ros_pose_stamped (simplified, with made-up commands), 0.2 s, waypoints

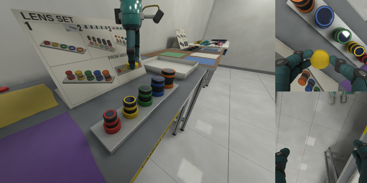R 412 -295 255, 1 0 -100, 0 100 0, 126, tips 0 -75 146, 12 74 147, -12 74 147. L 477 151 131, 1 -1 -100, -95 -31 -1, 34, tips 0 25 146, 12 -24 147, -12 -27 147. Base. Head 20 32. Camera 189 31 211, 80 29 -53, 34 -94 0
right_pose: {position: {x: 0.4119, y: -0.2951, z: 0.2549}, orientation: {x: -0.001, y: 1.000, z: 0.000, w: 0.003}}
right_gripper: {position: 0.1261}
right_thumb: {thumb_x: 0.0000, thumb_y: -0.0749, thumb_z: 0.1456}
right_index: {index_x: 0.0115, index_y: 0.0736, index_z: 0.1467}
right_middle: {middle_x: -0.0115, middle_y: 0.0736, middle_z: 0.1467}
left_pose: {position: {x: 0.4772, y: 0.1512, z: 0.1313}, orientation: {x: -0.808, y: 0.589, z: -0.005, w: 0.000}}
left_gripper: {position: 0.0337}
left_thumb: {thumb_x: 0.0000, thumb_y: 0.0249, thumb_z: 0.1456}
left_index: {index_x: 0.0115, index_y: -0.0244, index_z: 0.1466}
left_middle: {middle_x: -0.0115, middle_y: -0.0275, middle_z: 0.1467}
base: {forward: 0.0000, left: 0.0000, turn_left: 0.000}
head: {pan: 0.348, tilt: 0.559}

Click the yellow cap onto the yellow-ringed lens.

left_pose: {position: {x: 0.4545, y: 0.1430, z: 0.1315}, orientation: {x: -0.851, y: 0.525, z: -0.003, w: -0.003}}
left_gripper: {position: 0.0187}
left_thumb: {thumb_x: 0.0000, thumb_y: 0.0174, thumb_z: 0.1436}
left_index: {index_x: 0.0115, index_y: -0.0196, index_z: 0.1456}
left_middle: {middle_x: -0.0115, middle_y: -0.0221, middle_z: 0.1454}
head: {pan: 0.346, tilt: 0.558}
